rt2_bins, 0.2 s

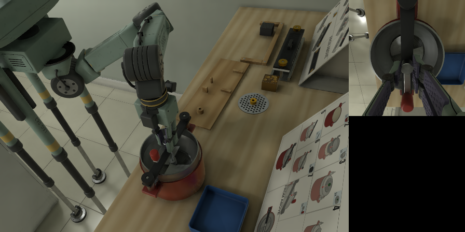R 663 -202 164, 0 0 -100, 99 -15 0, 20. Base. Camera 912 -608 728, -32 62 -71, 94 30 -16

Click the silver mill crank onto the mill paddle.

0 128 128 132 128 128 128 229 128 128 128
